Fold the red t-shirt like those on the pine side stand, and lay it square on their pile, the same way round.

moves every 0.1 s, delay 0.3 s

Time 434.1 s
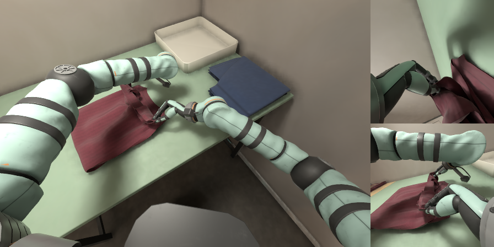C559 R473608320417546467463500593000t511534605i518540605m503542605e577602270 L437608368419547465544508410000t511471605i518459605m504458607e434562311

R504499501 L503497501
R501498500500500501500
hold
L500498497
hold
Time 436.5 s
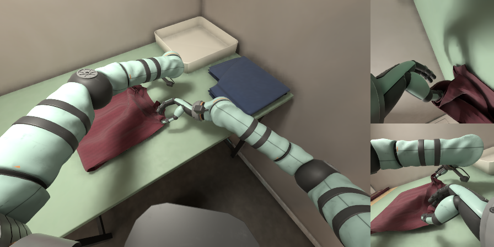C559 R477608322414538466463500593032t513517604i518562606m503561605e580603268 L440608371416540463543508410032t513483604i517439605m503438605e443565311

R508498504502500497500 L508497503501500497500
R510497506502500496500 L510496504502501496500
R511495506502500495500 L510495505503501495500
R510494506503500493500 L510493505503501493500
R510492507504500491500 L509491505504501492500
R509489507504501490500 L508489505505501491500
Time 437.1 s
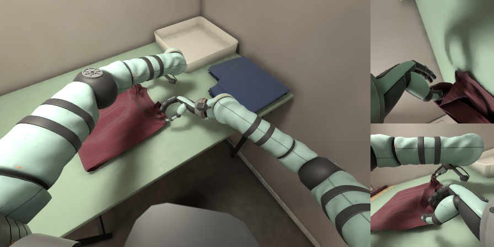C559 R480608324416542466463500593031t513517604i518561606m504561605e582601270 L443607373418545464543508410031t513482604i517439605m503438605e447564311

R508487506504501489500 L508488504505501490500
R507486504505500488500 L507486503505501490500
R506487504505500489500 L505486502505501491500
R505488503504500490500 L504488501504501492500
R503490501503500492500 L502491500503500494500
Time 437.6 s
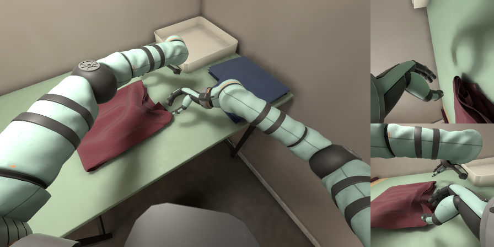C559 R486604329424558470464500593031t513517604i518561606m504561605e585592275 L448604378426560470543508410031t513482604i517439605m503438605e447560311

R501494500 L501494498
L500497498500500499500
hold
hold
hold
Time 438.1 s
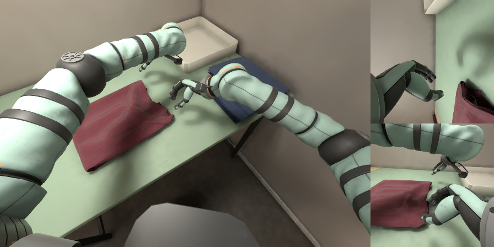C559 R489599331434571475464500593031t513517604i518561606m504561605e587584280 L451600380434570475543509410031t513482604i517439605m503438605e443556312

hold
R499499498
hold
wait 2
R499497499500501498500t500495500i500505500m500506500 L500497497501502498500t500506500i500494500m500495500
R499496500501503496500t500491500i500509500m500509500 L501495497502504496500t500509500i500491500m500491500
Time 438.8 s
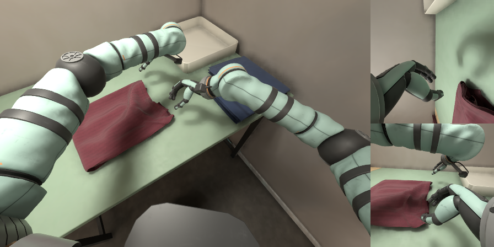C559 R488599330434571475464500593031t513517604i518561606m504561605e587584279 L451600380434570474543508410031t513482604i517439605m503438605e443556312

R499495500502505494500 L500494497502506494500
R500495500503506493500 L500495497502507493500
R500494500503506493500 L501494497502507493500
R499494500502506493500 L501494497501508492500
R499494501502507492500 L501494498501508491500
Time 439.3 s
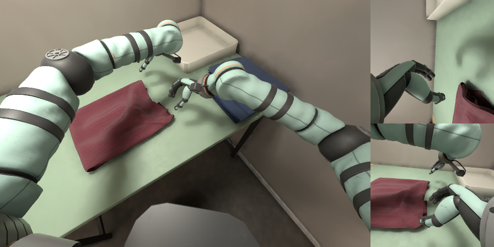C559 R488598331438576479469500595047t513510604i518569606m503570605e586582281 L451598379437575481537508407047t513490604i518431605m503430605e437554312

R499494501502507491500 L501494498502508491500
R499493501502507490500 L501494498501509490500e481494496
R499493501502508490500 L501493498501510490500
R499493501502508490500 L501492498501509490500
R500493501501508490500 L501493498500509490500
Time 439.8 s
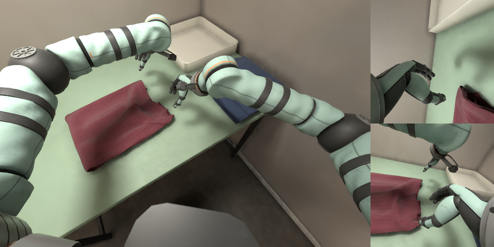C559 R488596332449585490481500598049t513509604i518570606m503570605e583577285 L452596379448585493523506403049t513491604i518430605m503430605e425552310

R500493502501508490500 L501494499499510490500
R499494502501508490500 L501494499499509490500
R499494502500508490500 L501493498499509490500
R499494501499507490500 L501493498499509490500
R500494501500507491500 L501493499499508491500
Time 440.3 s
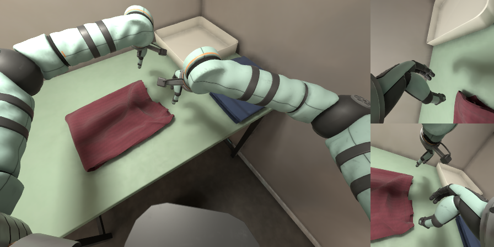C559 R488594334465594499497500600049t513509604i518570606m503570605e576568290 L453594380465594501505503400049t513491604i518430605m503430605e414549307

R500494500500507492500 L501495499499507492500
R500495501499506492500 L502495499499507492500
R500495501499505493500 L502495499498506493500
R500495500499505494500 L501496499498505494500
R500496500500504495500 L501496499499505495500
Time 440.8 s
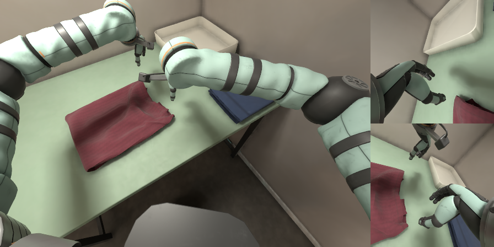C559 R489592336482598502511500599049t513509604i518570606m503570605e567559293 L454591380482598503490501401049t513491604i518430605m503430605e406549303

R501497500500502497500
R501497499 L501498498500500499500
hold
L501498499500500500500
hold
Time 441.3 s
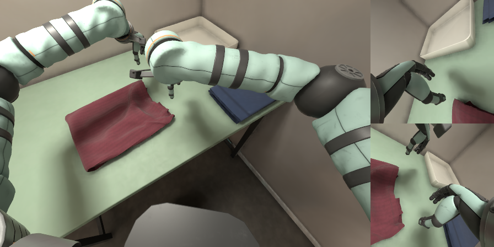C559 R489590336492600501518500598049t513508604i518570606m503570605e561554294 L455590380491600502482500402049t513491604i518430605m503430605e404550301

hold
hold
L501498499
R502499499
L501498499
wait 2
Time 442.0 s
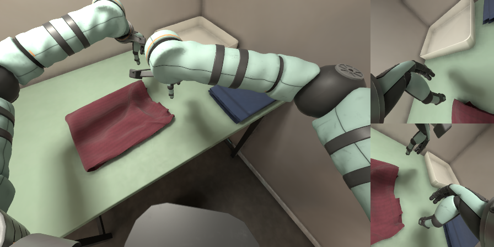C559 R489590337491600501518500598049t513508604i518570606m503570605e561554294 L455590380491600502482500402049t513491604i518430605m503430605e404550301

B497503501
B488511502
B477522504
R495496494 B469530505
L494496495 B465532506
B467530506
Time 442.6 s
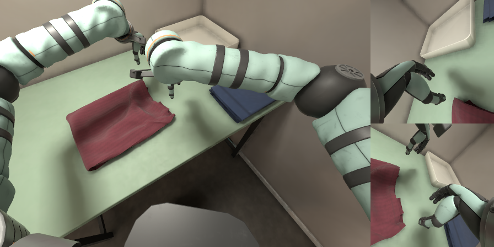C559 R488591336491600501517501598049t513509604i518570606m503570605e559554293 L454591379491600501482500402049t513491604i518430605m503430605e401550300

B475523504
B487512502
hold
hold
hold
